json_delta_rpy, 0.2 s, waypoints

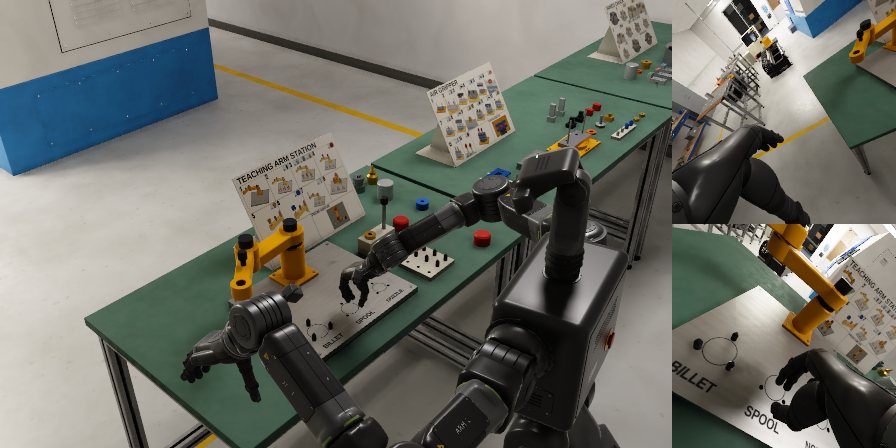R 551 -154 69, 0 0 -100, 99 -17 0, 22, tips 15 28 125, 24 65 125, 7 65 125, -10 41 63, -22 40 57. L 402 477 383, 0 0 -100, -100 1 0, 96, tips 15 12 123, 21 -106 124, 4 -106 125, -13 -107 122, -28 -104 102. Base. Camera -247 1076 1234, 48 -70 -53, -83 -55 -3

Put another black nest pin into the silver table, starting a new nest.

{"right": {"position": {"x": -41.8, "y": -147.8, "z": 0.2}, "rotation": {"roll": 0.0, "pitch": 0.1, "yaw": 0.3}, "grip": 0.22, "thumb": {"thumb_x": 0.2, "thumb_y": 0.1, "thumb_z": -1.0}, "index": {"index_x": 0.0, "index_y": 0.1, "index_z": 0.0}, "middle": {"middle_x": 0.1, "middle_y": 0.2, "middle_z": 0.0}, "ring": {"ring_x": 0.0, "ring_y": -1.0, "ring_z": 3.1}, "little": {"little_x": 0.9, "little_y": -0.6, "little_z": 2.7}}, "left": {"position": {"x": -0.2, "y": 0.9, "z": -0.5}, "rotation": {"roll": -0.2, "pitch": 0.1, "yaw": 0.5}}, "base": {"forward": 0.0, "left": 0.3, "turn_left": 0.0}}
